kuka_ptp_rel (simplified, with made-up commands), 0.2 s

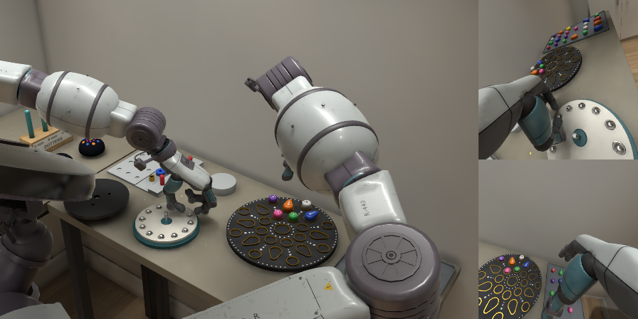R joints 145 28 -88 99 73 -86 72, 791 27 279, 0 0 -100, 100 0 0, 119, tips 21 -14 152, 30 130 154, 6 130 155. L joints -12 110 38 122 90 -40 10, 647 306 33, -6 5 -100, -79 61 7, 9, tips 24 -37 133, 26 -79 136, 9 -54 92. Torso joints 279. Camera 20 -719 962, 51 67 -54, 80 -60 2

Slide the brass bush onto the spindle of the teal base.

R: PTP_REL {A1 0.03, A2 -0.11, A3 -0.01, A4 -0.03, A5 -0.01, A6 -0.05, A7 0.05}
L: PTP_REL {A1 2.31, A2 -2.74, A3 0.17, A4 -0.58, A5 2.25, A6 -2.05, A7 -3.59}
L: SET_thumb({thumb_x -0.1, thumb_y 1.2, thumb_z 0.0})
